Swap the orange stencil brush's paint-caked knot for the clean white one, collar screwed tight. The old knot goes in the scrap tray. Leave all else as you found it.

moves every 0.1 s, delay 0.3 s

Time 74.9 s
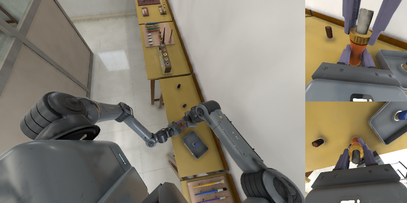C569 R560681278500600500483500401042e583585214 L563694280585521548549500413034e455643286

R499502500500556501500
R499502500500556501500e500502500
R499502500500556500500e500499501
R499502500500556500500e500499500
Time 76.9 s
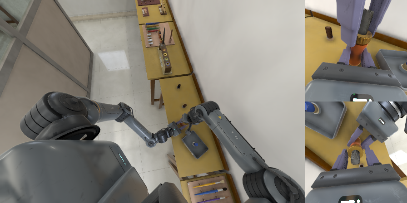C569 R560682278500600501400500501052e583582215 L564694280585521548549501413034e455643286

R501499500500445500500
R500500500500445500500
R500500500500445500500e496483508
R500500500500445500500
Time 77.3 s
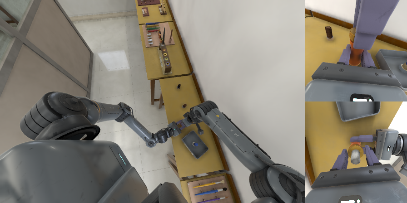C569 R560682278500600500432500427052e582575219 L564694280585521548549501413034e455643286

R500500501500445500500e493481509
R500500500500446500500
R500499500500446500500
R500500500500445500500e497493503 Le500500500
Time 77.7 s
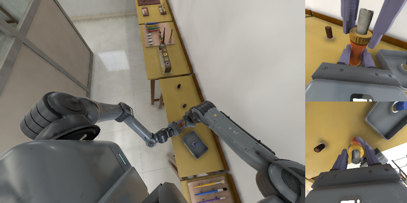C569 R560682278500600500509500400052e580567222 L564694280585521548549501413034e455643286

R500500500500445500500e500500500
R501500500500445500500e501501499 Le500500501
R501499500500445500500e501500500
R500500500500445500500e500499501
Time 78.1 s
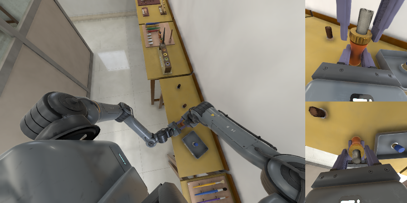C569 R560682278500600500580500439052e578564224 L564694280585521548549501413034e455643286

R500500500500445500500e500499501
R500500500500445500500e501500500
R500500500500446500500e501501500
R500500500500445500500e502503498
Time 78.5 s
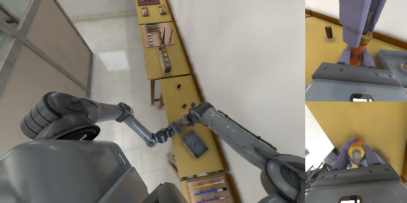C569 R560682278500600500598500519052e578564224 L564694280585521548549501413034e455643286

R500499501500445500500e500501499
R500500500500445500500e500499501
R500500500500445500500
R500501500500445500500
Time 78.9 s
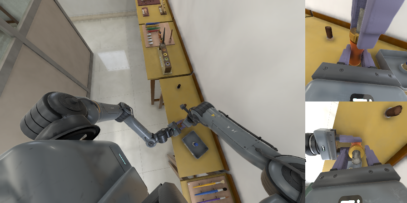C569 R560682278500600500553500585052e578564224 L563694280585521548549501413034e455643286

R500500500500449500500
R500499500500468500500
R500500500500489500500
R500500500
